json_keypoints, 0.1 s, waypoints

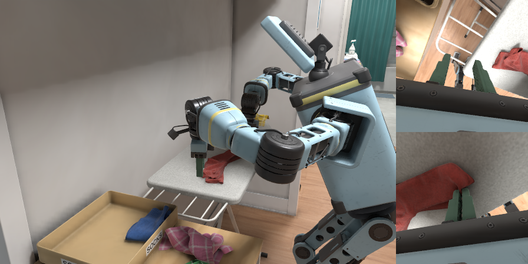R 396 -144 918, 8 12 -99, -59 -80 -14, 4. L 448 351 1014, 4 -12 -99, 22 -97 13, 42. Base. Camera 155 1249 1466, 30 -90 -33, -95 -32 -1
{"right": {"points": [386.5, -158.1, 1036.5, 402.5, -134.8, 919.3, 388.6, -153.8, 916.0]}, "left": {"points": [443.4, 365.9, 1133.4, 454.4, 321.0, 1018.4, 441.1, 381.0, 1010.4]}, "base": [0.0, 0.0, 0.000]}

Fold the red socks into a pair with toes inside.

{"right": {"points": [390.6, -150.0, 1045.5, 405.9, -127.6, 928.0, 392.6, -145.8, 925.0]}, "left": {"points": [443.6, 365.4, 1133.3, 454.7, 320.6, 1018.3, 441.3, 380.6, 1010.4]}, "base": [-0.1, 0.1, 0.000]}
